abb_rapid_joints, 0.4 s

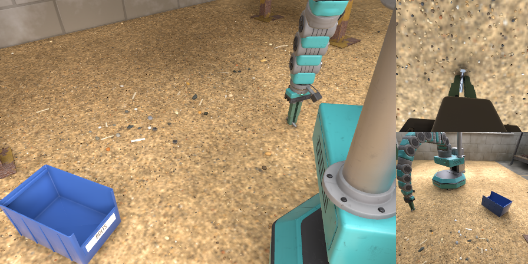R joints -23 28 6 16 1 8 -22, 642 164 15, 6 4 -100, 52 -85 0, 8. Torso joints 123. Camera -337 277 680, 78 20 -60, 21 -98 -5
MoveAbsJ [-22.7,28.3,6.3,16.5,1.1,8.4,-22.4], vmax, fine, tool0;
g_MoveTo 8.5;
Set_torso [123.4];

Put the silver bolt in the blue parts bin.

MoveAbsJ [-23.0,26.1,5.8,18.5,-2.2,7.9,-17.9], vmax, fine, tool0;
g_MoveTo 0.3;
